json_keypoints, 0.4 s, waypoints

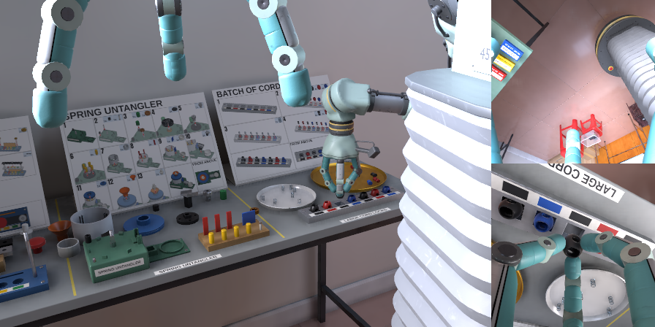R 156 -501 60, 0 0 -100, 98 18 0, 18, tips 0 -17 146, 15 9 146, -14 8 147. L 538 260 497, 0 0 -100, 0 -100 0, 142, tips 0 82 147, 71 -41 147, -71 -41 147. Base. Camera 536 581 553, -12 -93 -34, -99 15 -5
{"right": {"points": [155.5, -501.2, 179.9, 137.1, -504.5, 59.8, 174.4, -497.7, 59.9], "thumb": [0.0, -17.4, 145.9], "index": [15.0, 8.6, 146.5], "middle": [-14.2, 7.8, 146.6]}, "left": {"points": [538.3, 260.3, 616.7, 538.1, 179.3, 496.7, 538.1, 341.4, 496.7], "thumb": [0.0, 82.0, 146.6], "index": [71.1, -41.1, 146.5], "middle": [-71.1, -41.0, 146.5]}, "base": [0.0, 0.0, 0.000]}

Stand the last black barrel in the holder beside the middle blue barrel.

{"right": {"points": [156.3, -500.3, 155.9, 145.2, -502.3, 35.9, 167.7, -497.8, 36.0], "thumb": [0.0, -15.2, 144.7], "index": [11.1, 7.3, 145.4], "middle": [-11.1, 5.9, 145.3]}, "left": {"points": [538.3, 260.3, 616.7, 538.1, 179.1, 496.7, 538.1, 341.2, 496.6]}, "base": [0.0, 0.0, 0.001]}
